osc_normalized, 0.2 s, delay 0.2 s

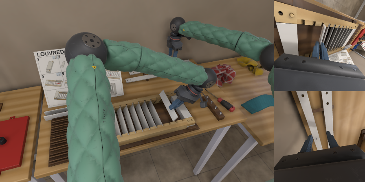R 997 -310 107, 0 1 -100, -100 -3 0, 47. L 612 -135 90, 8 57 -82, 1 82 57, 5. Base. Camera 139 193 736, 68 -21 -70, -29 -96 1

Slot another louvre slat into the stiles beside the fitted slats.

[0.000, 0.000, 0.000, 0.000, 0.000, 0.000, 0.15, 0.002, 0.007, -0.012, 0.000, 0.000, 0.000, 1.00, 0.000, 0.000, 0.000]
